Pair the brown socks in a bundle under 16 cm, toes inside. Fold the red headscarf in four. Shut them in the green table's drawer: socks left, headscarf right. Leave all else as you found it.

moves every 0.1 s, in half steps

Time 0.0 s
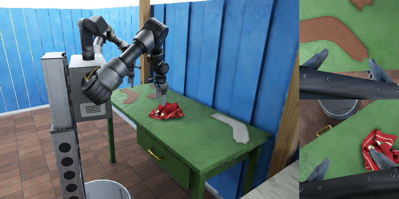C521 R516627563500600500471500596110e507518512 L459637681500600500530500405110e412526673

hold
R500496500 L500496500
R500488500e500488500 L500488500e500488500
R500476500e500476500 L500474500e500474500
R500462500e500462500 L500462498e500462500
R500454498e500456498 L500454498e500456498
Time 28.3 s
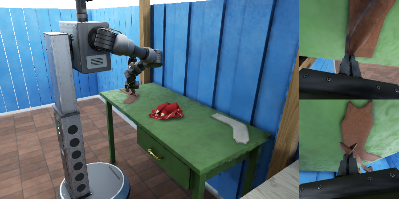C521 R465650673506581558401500510004e508565596 L453650741488596525410500456004e412550721

R486516490 L486516490
R474532482 L474532482
R469542477 L467542478
R467540476 L467542476
R470538479e484526499 L469538477
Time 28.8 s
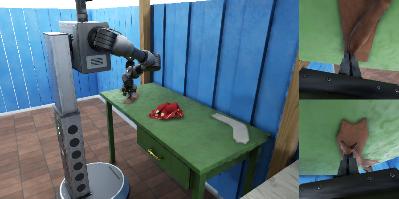C521 R459657668506581558401500510004e505571595 L447657737488596525410500456004e408554722

R474534480e484520501 L474534480
R481528485 L479532486
R486524488 L484530489
R493514493 L491518494
hold
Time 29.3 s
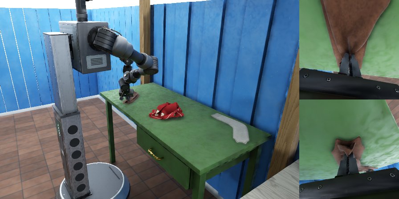C521 R455664665506581558401500510004e501576594 L442665733488596525410500456004e405559721

hold
L500500500
R498500500500500500540 L500500500500500500540
R498500500500500500540
R500500500500500500540
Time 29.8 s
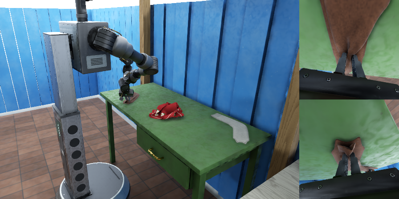C521 R454664665506581558401500510016e501576594 L442665733488596525410500456024e405559722

R500500500500500500536
hold
hold
R501492496 L500494498
R500460478 L501464494500498500500
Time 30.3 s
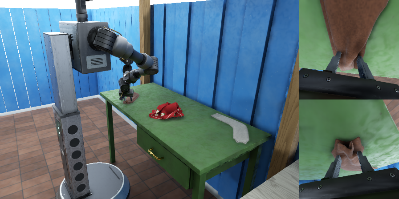C521 R454663664506581558401500510045e501576594 L442664733488596525410500456044e405559722

R502426457500498500500e542464484 L503434483500496498503
R517418438496490501500e558446475 L509434451499484494500
R536432428494482499500e568438463 L512456421496474491506e507480503
R556450420489474498500e577436445 L517472403496468489500e524482496
R567462414487468498500e580432428 L518476399498466488500e535478491
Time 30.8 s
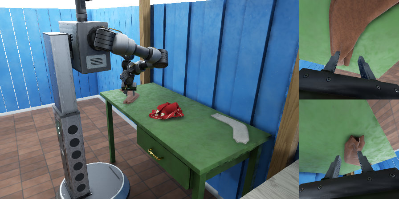C521 R462646647499584554400501496045e516563586 L445652717491597521420505440050e405551724

R571468414487466498500e576432419 L518480397498466488500e542478486
R573468411487464498500e569432412 L515480395496466489505e545480479
R571472414486464499500e559436410 L514486398496468489500e551484476
R570474418486466499503e547438414 L514492398496468489504e553492470
R569480422487464496500e536442422 L516500397496466489500e551508466
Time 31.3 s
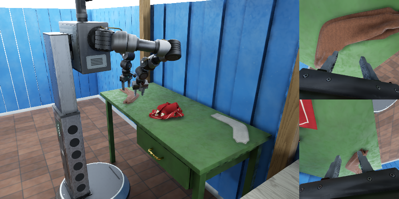C521 R480639625485590541406500466048e533547564 L448648690496598517442511420059e417547718

R568486428488464492505e528448432 L516506399496466489505e554514460
R569492432488464490500e520456441 L516514399498466488500e555522455
R569496434488462490500e516466442 L516516397497466486504e557526447
R568498437490462490500 L516518397497466486500e562518440
R568498437490462490505e509478450 L515518404496470489500e558516438
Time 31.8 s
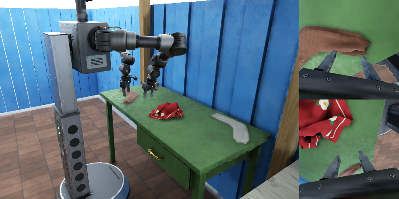C521 R498637608482594527423503437055e538536547 L452652664502599514469514406068e432552705

R568498437488464490500e506486454 L509510439497480494500
R568498439488462490500e505494450 L502504477
R566498441490462490500e503488461 L500500500
R566498439490462490505e502482469
R566498437488464488500e500490469
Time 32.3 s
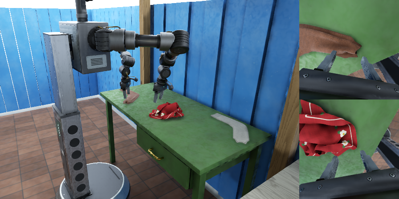C521 R515636592483598512448502414060e539532536 L453653659503599513475514404068e436554700

R562498440490466490500e500494469
R541500460493478493500e501500484
R516500487497490496500e499496496
hold
hold
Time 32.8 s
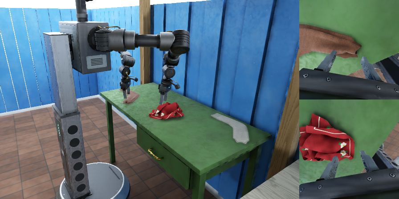C521 R522636585486599506461500408060e539532532 L453653659503599513475514404068e436554700

hold
hold
L500526498
L500552498
R500500500 L496562499
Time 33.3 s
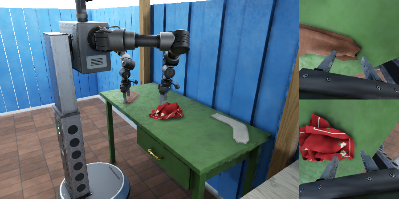C521 R522636585486599506460500408060e539532532 L453659659503599513475514404068e435558699

L498550500500500498500
L498538500
L500526500
L500514500
L500508500502500500460
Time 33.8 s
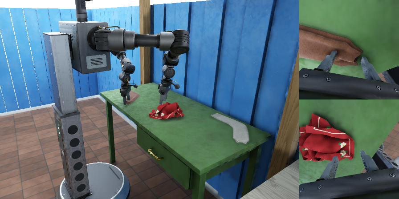C521 R522636585486599506460500408060e539532532 L453666659503599513475513404068e433564698

L500508500502500500460
L500506502502500500460
L502504510502498500490
L501504506502500500490
L500502502502500500490
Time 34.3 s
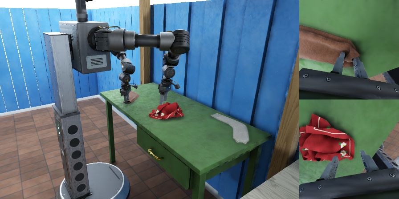C521 R522636585486599506460500408060e539532532 L453667659503599513475514404019e433565698

L500502500502500500490
L500502498500500500492
L500502498498500500492
hold
hold
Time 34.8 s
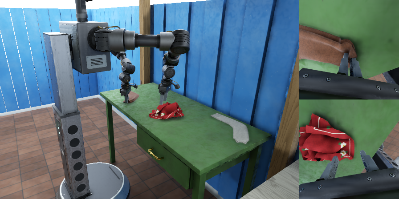C521 R522636585486599506460500408060e539532532 L453666659504599514475514404007e433564698

hold
hold
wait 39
L497464517486494503500e477466541
L497426537472488503500e448430583
L499410559466482502495e419420602
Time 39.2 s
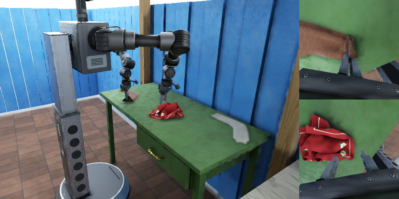C521 R522637585486599506460500408060e539532532 L453657663502600502480503402006e429558705

L495420570466480502500
L495434582467478500500
L497448592469476500500
L496466596471474499500
L496484596473474499500
